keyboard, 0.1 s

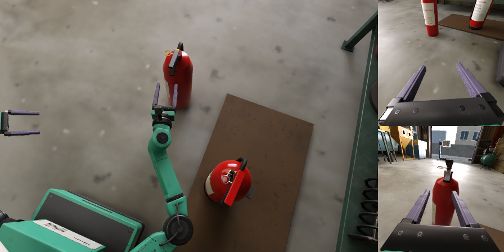R -71 803 431, 7 15 99, 100 1 -7, 56. L -645 960 338, 85 50 19, 25 -5 -97, 80. Camera 1204, 2 95 32, 100 -2 0

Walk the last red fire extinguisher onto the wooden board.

R> d5 r6 s2 i1 e1
